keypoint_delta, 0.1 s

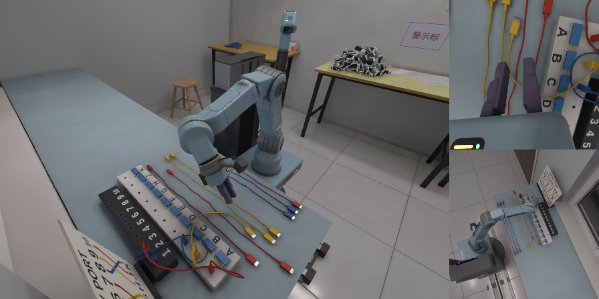R 18 438 360, 46 80 -39, -40 -21 -89, 19. Base. Camera 555, 1 60 80, 100 -2 0

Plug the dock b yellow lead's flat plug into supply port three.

R493517511521483490513488493 B500500500
